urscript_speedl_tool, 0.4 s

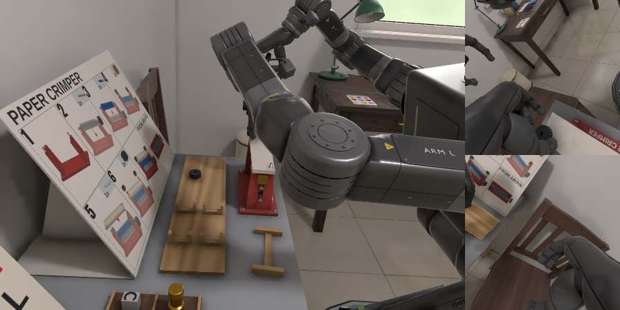R 104 235 946, 0 100 0, -100 0 1, 58, tips 15 10 124, 24 83 126, 6 83 125, -10 40 66, -21 39 60. L 81 300 736, 1 100 1, -53 2 -85, 24, tips 15 -20 125, 15 -74 126, 7 -43 74, -10 -40 66, -21 -40 59. Base. Camera 423, 3 45 89, 100 -7 0

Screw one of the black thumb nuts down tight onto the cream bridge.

speedl(in_tool([0.000, 0.000, 0.000, 0.00, 0.00, 0.00]), a=5) # right
rq_move(99) # right
set_thumb([0.000, 0.000, 0.000]) # right
set_index([0.000, 0.000, 0.000]) # right
set_middle([0.000, 0.000, 0.000]) # right
set_ring([0.000, 0.000, 0.000]) # right
set_little([0.000, 0.000, 0.000]) # right
speedl(in_tool([-0.026, 0.024, -0.075, -0.05, -0.02, -0.28]), a=5) # left
rq_move(199) # left
set_thumb([0.000, 0.000, 0.000]) # left
set_index([0.000, 0.000, 0.000]) # left
set_middle([0.000, 0.000, 0.000]) # left
set_ring([0.000, 0.000, 0.000]) # left
set_little([0.000, 0.000, 0.000]) # left
set_base([0.000, 0.000, 0.000])
